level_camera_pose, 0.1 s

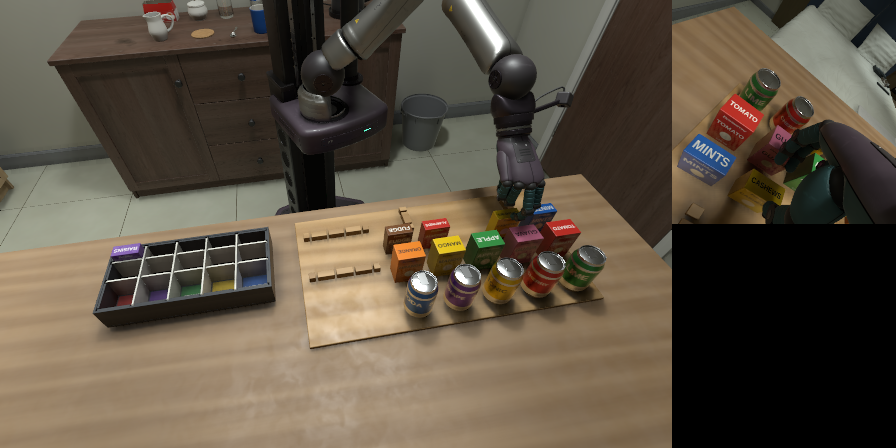R 339 522 519, 0 100 0, 17 0 -99, 40, tips 15 19 124, 24 74 125, 6 74 126, -10 40 66, -22 39 59. Base. Camera 623, -2 74 67, 100 3 0
R585631380500600500517500401040t500500500i500500500m500500500r500500500l500500500 B500500500

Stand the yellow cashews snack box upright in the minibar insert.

R586631380501600500517500401039t500499500m500501500l500500499
